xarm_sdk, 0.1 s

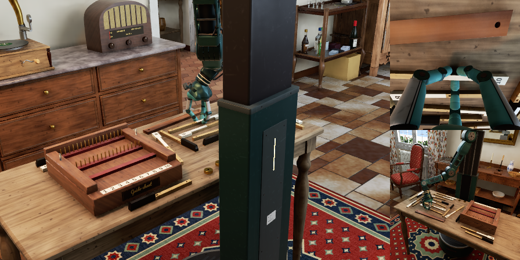R 343 -255 17, 0 0 -100, -61 -80 0, 16, tips 0 -16 152, 11 6 153, -17 10 152. Base. Camera -769 934 680, 64 -66 -40, -73 -68 -3
arm.set_servo_cartesian([343.5, -254.9, 16.5, -179.9, 0.1, -37.3])
arm.set_gripper_position(91)
arm.move_thumb(0.0, -15.8, 152.0)
arm.move_index(11.1, 6.4, 152.6)
arm.move_middle(-17.3, 10.0, 152.5)
base.move(0.0, 0.0, 0.0)

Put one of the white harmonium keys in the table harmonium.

arm.set_servo_cartesian([343.8, -254.9, 18.9, -179.9, 0.1, -37.3])
arm.set_gripper_position(8)
arm.move_thumb(0.0, -16.0, 152.2)
arm.move_index(8.9, 4.9, 151.4)
arm.move_middle(-15.5, 8.8, 151.8)
